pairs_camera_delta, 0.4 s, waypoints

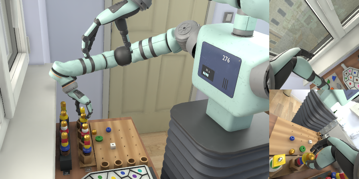R -216 105 1043, -7 89 45, 89 26 -37, 27, tips 12 20 105, 20 59 105, 6 59 105. L -58 -85 548, -8 89 45, 92 -10 37, 81, tips 13 10 103, 18 -89 104, 3 -90 105. Base. Camera 705, 8 -89 -45

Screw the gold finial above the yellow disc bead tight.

R: position x=+0 y=+0 z=+0 rotation rx=+0.1 ry=+0.1 rz=+0.1 grip=-11 thumb thumb_x=+0 thumb_y=+6 thumb_z=+0 index index_x=+0 index_y=-4 index_z=+0 middle middle_x=+0 middle_y=-5 middle_z=+0 | L: position x=+0 y=+0 z=+0 | base forward=+0 left=+0 turn_left=+0.0
